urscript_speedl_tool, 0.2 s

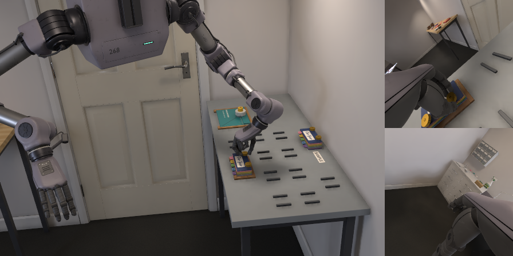R -420 681 949, 0 100 0, 53 0 -85, 96, tips 15 -12 123, 26 105 124, 5 106 125, -16 106 122, -40 102 103. L 147 859 1470, 0 100 0, 100 0 -6, 20, tips 15 -28 124, 22 -65 126, 5 -62 125, -12 -43 56, -28 -41 50. Base. Camera 1709, -4 45 89, 100 8 0

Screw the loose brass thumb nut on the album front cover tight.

speedl(in_tool([0.000, 0.000, 0.000, 0.00, 0.00, 0.00]), a=5) # right
rq_move(0) # right
set_thumb([0.000, 0.000, 0.000]) # right
set_index([0.000, 0.000, 0.000]) # right
set_middle([0.000, 0.000, 0.000]) # right
set_ring([0.000, 0.000, 0.000]) # right
set_little([0.000, 0.000, 0.000]) # right
speedl(in_tool([0.000, 0.000, 0.000, 0.00, 0.00, 0.00]), a=5) # left
rq_move(178) # left
set_thumb([0.000, 0.027, -0.003]) # left
set_index([0.003, -0.028, -0.003]) # left
set_middle([0.000, -0.034, 0.000]) # left
set_ring([0.000, 0.005, 0.015]) # left
set_little([-0.002, -0.001, 0.007]) # left
set_base([0.000, 0.000, 0.00])
